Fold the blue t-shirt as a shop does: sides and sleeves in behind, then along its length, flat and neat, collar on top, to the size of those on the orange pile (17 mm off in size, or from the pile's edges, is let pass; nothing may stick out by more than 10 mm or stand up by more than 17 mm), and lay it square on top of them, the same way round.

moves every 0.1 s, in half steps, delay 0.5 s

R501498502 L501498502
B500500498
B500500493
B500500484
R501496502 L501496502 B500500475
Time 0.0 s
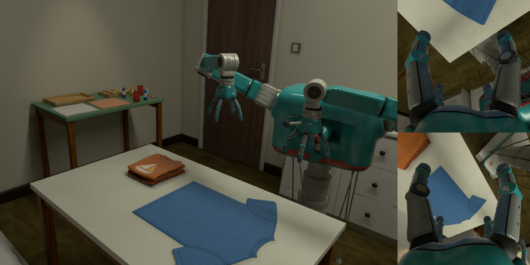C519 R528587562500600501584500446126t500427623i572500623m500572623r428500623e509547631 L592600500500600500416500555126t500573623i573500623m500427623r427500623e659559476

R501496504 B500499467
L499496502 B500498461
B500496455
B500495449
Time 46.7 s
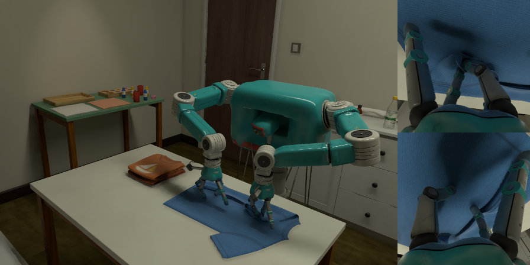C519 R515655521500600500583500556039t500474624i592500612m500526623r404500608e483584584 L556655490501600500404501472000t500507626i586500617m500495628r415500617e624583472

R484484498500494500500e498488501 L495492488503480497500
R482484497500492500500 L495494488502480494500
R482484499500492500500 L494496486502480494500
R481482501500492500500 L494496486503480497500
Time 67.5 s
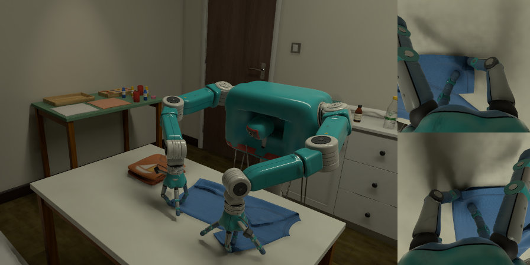C519 R482658509500600500598500518021t500483623i595500610m500518622r404500609e472587580 L527658451500600500458500409022t500517623i596500609m500481623r404500609e594590473

R503504503t500504500m500496500 L505506505t500496501m500503501
R503504503t500504500m500497501 Lt500496501m500503501
R503504503t500504500m500497501 L505506504t500496501m500504501
R503506503t500504500m500496501 L505506505t500495500m500504500
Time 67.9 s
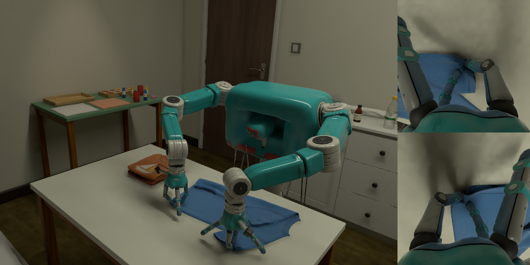C519 R483658509500600500598500518010t500490623i595500610m500513623r404500609e472587580 L527658452500600500458500409012t500511623i596500609m500486622r404500609e595590472

R504506501500500500500t500500499m500495500 Lt500494500m500505500
R504506501t500504498i501500499m500496498 Lt500499499m500506500
R503506503t500510494i499500500m500489493r502500501 L503508503t500495498m500505498
Rt500516491i497500503m500483488r504500504 L503508503t500489494i497500502m500514493r503500502
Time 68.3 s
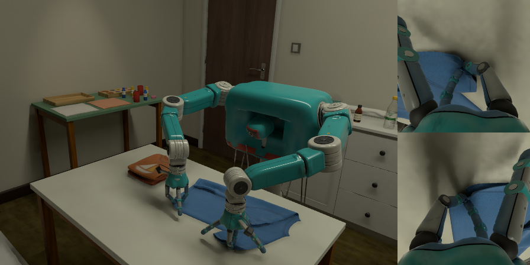C519 R484658509500600500598500518001t500494623i595500610m500509623r404500609e472587580 L527658453499600500458500409003t500506623i596500609m500490623r404500609e596589472

Rt500517490i495500504m500480487r505500504 L504506501t500482490i495500504m500519487r505500504
Ri495500504r505500504 L503506503t500481488i495500504m500522485r505500504
R502504501i495500504r505500504 Li495500504r505500504
Ri495500504r505500504 Lt500482489i495500504r505500504
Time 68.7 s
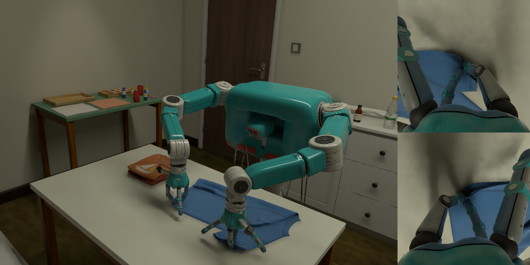C519 R484658509500600500598500518000t500493624i595500610m500507623r404500609e472587580 L528658453499600500458499409001t500506625i596500609m500491625r404500609e596589472

Rr506500504 Li494500504r506500504
Rr506500504 Li494500504r506500504
Li494500504r506500504
Rr505500503 Li494500503r506500503
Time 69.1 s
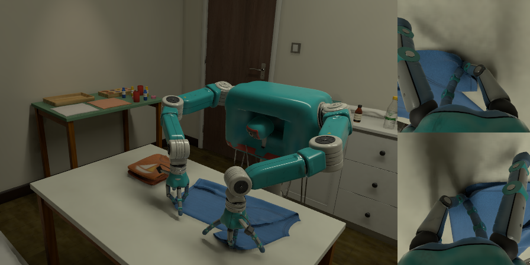C519 R484658510500600500598500518000t500495624i589500614m500507623r409500613e472587580 L528658453499600500458499409000t500504625i592500612m500491624r408500612e597589472

Li494500503r506500503
Li494500503r506500503
Rr502500501 Li496500502r504500502
Rr502500501 Li496500502r504500502
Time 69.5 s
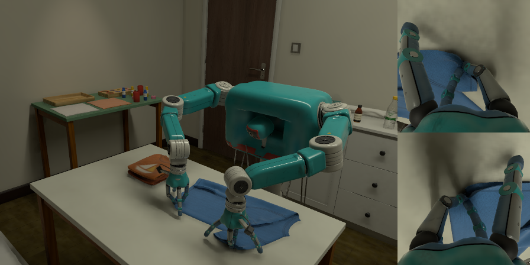C519 R484658509500600500598500518000t500495624i585500617m500507623r415500617e472587580 L528658453499600500458499409000t500504625i586500616m500491624r414500616e597589472

hold
Rr502500501
hold
hold
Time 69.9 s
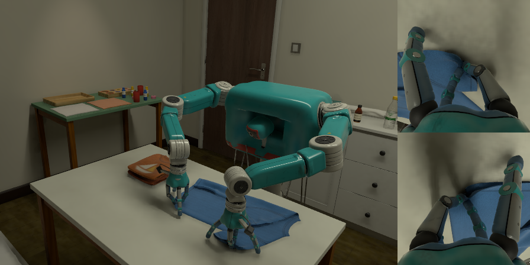C519 R484658509500600500598500518000t500495624i585500617m500507623r419500620e472587580 L528658453499600500458499409000t500504625i579500620m500491624r421500620e597589472

hold
Rr501500500
hold
Rr501500500
Rr502500501
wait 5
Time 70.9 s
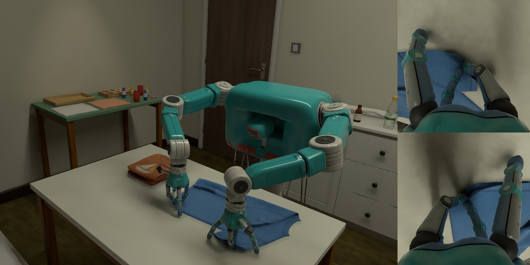C519 R484658509500600500598500518000t500495624i585500617m500507623r423500621e472587580 L528658453499600500458499409000t500504625i576500621m500491624r424500621e597589472

hold
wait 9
R501500502 L505496505501500498500
R503496503498500499500 L506486508499500496500
R503494503 L506480508
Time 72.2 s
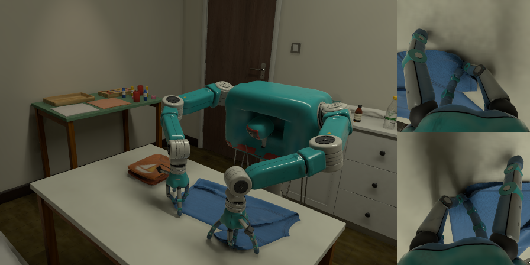C519 R484658509500600500598500518000t500495624i585500617m500507623r425500622e472587580 L528658453499600500458499409000t500504625i576500621m500491624r424500621e597589472

R501494504497498497500 L506474508499500498500
R501492504 L507474510499502498500
R503492505496500499500 L507476512497502495500
R503492503496500499500 L509476513497500495500
R503492505 L511474513497500495500
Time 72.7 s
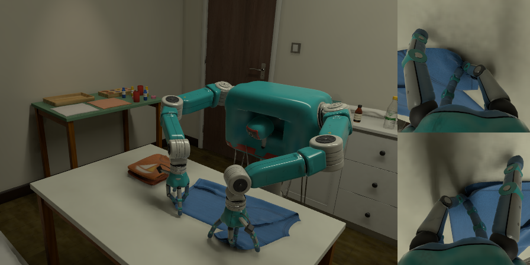C519 R484657510500600499598500518000t500495624i585500617m500507623r425500622e472587580 L528657454501600499458500409000t500504625i576500621m500491624r424500621e597588471

R503492505496498499500 L512474516
R505492505494498498500 L512476518499502496500
R504494507497498497500 L513476520497502495500
R505492505497498497500 L513476522497502495500
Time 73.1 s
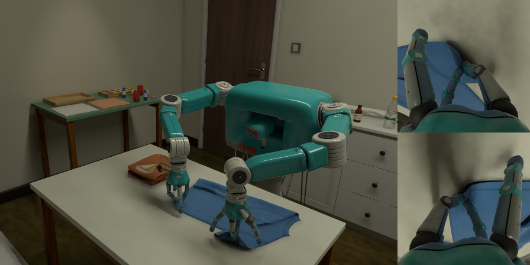C519 R485656510502600496598499519000t500495624i585500617m500507623r425500622e470586582 L530652456504600498457500410000t500504625i576500621m500491624r424500621e598585470

R505492505 L516476523497500495500
R507492506496500499500 L518476526498500493500
R504492507495498496500 L520478526498502493500
R504494509495498496500 L519480528497502495500
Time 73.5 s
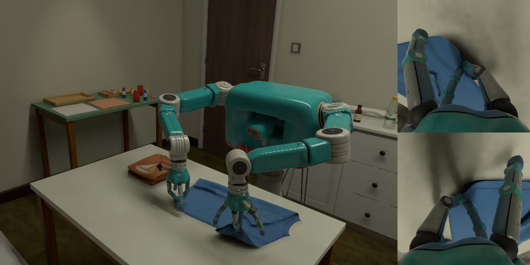C519 R485655511503600494598499520000t500495624i585500617m500507623r425500622e468586584 L532647459507600496457500410000t500504625i576500621m500491624r424500621e600581469

R506494510497498497500 L521482531497500495500
R506494508496498499500 L522484531498500493500
R506494508494498498500 L520486533498502493500
R506494510495498496500 L522488533496502493500
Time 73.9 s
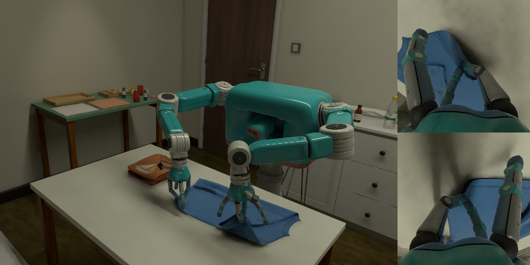C519 R486654512505599491598497521000t500495624i585500617m500507623r425500622e467585586 L536642464511599494456499410000t500504625i576500621m500491624r424500621e602578469

R506494510495500496500 L524492534496502493500
R506494508495500496500 L522494533497502495500
R506496508495498496500 L522496531497500495500
R506496510 L522498531498500493500
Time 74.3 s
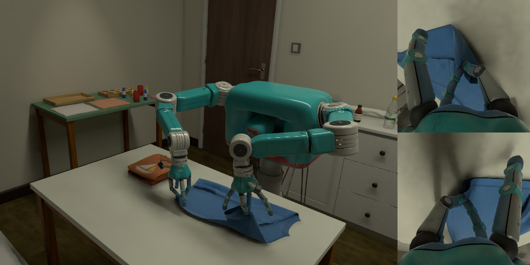C519 R487653513507599487597496523000t500495624i585500617m500507623r425500622e464585589 L541639471516598491455499411000t500504625i576500621m500491624r424500621e604575468

R506496510496498499500 L522502533498502493500
R506496508494498498500 L522504533498502493500
R506498508495498496500 L521506531498502493500
R504498507495498496500 L519508530497502495500
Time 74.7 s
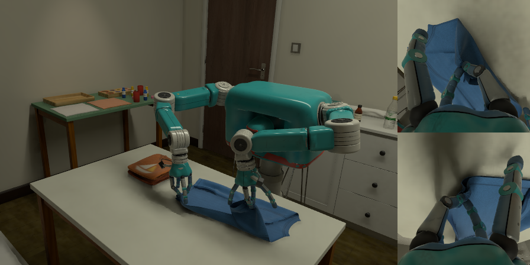C519 R488652515509598483597495524000t500495624i585500617m500507623r425500622e462586592 L545638478520597488454499411000t500504625i576500621m500491624r424500621e605573468

R506498508 L519510528495500495500
R506498508496498499500 L518512526495500495500
R504500507495498496500 L516514523497502495500
R504500507 L516516523498502493500
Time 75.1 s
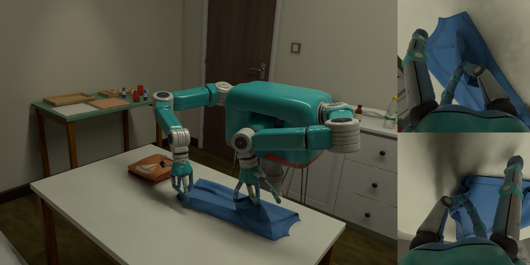C519 R489652517511597480597494525000t500495624i585500617m500507623r425500622e461586595 L550639484525596486453499412000t500504625i576500621m500491624r424500621e605573468

R505498505496498499500 L515516521
R505498504496498499500 L514516518499500496500
R503500505497498497500 L512518518497500495500
R501500504497500497500 L510518515497502495500
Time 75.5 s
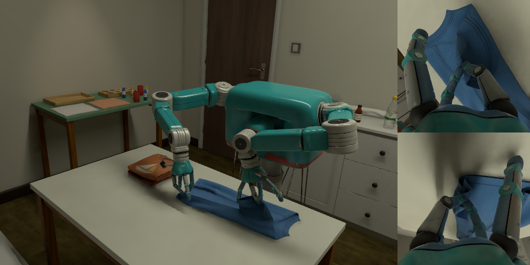C519 R490652518513597478596494526000t500495624i585500617m500507623r425500622e459586598 L554641489528595483452498412000t500504625i576500621m500491624r424500621e603574468

R503502505496500499500 L509516513497502495500
R503502505496498499500 L509516511
R503502505t500513492m500483489 L507516512499500498500
R503504503497500497500t500515491m500481488 L507516510499500496500
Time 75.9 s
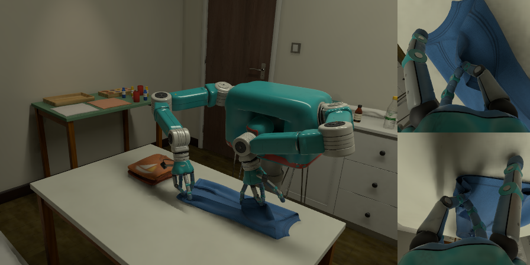C519 R490653519515596475596493528000t500495624i585500617m500507623r425500622e459587600 L557645494531593482452499413000t500504625i576500621m500491624r424500621e601576469

R503506503t500515490m500480486 L506518508
R503510505 L506520508499502498500
R503512505498500499500m500480487 L509520507
hold
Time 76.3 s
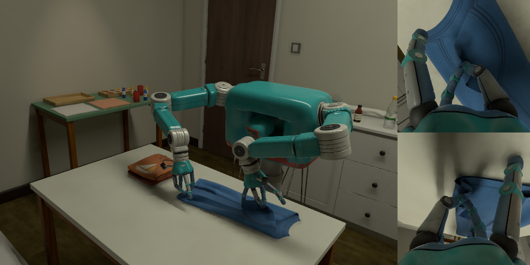C519 R491653519516595473595492529000t500495624i585500617m500507623r425500622e458588602 L559649496534592479451499413000t500504625i576500621m500491624r424500621e599579470

L510518503499502489500
hold
hold
R501510502498502501500 L507516504497504495500
